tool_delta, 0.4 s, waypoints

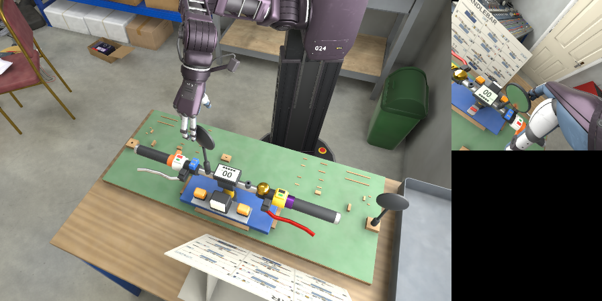R -91 540 492, 6 98 18, -43 18 -89, 81, tips 12 -11 103, 20 89 104, 5 89 105, -8 34 56, -18 32 50. Base. Camera 1725, -4 80 59, 100 5 0

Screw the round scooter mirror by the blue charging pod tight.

R519461506502501496500t500500500i500501500m500499500r500500499l501500499 B500500500
